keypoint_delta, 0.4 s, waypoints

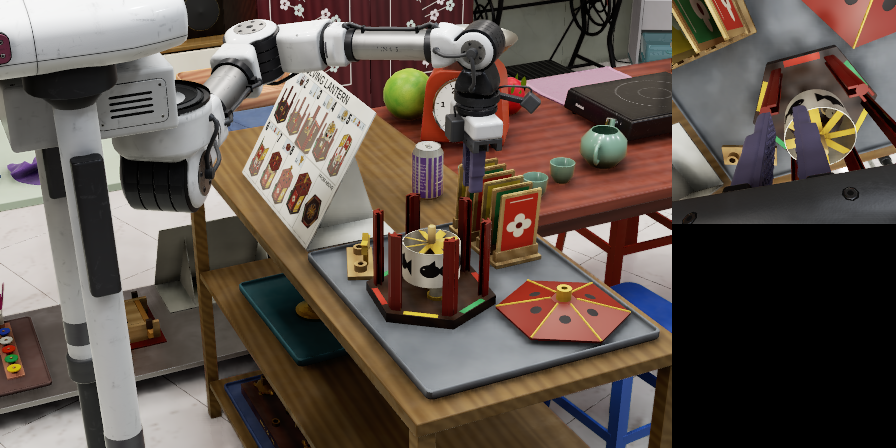R 201 703 1593, -1 100 2, 24 2 -97, 16. Base. Camera 894, -1 44 90, 100 2 0

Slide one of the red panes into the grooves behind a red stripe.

R591504557493498509503501512 B500500500
